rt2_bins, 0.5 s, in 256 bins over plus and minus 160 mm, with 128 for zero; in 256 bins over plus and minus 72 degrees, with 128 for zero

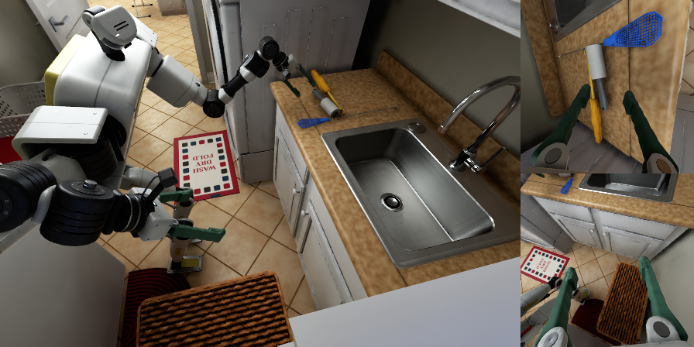R 340 -455 1190, 55 35 -76, 53 -85 0, 124. L 786 227 1059, 67 -9 -74, -72 18 -67, 68. Camera 437 -764 1686, 9 63 -77, 99 -15 -1

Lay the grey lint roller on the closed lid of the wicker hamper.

0 128 128 128 128 128 128 0 182 119 123 109 157 144 116
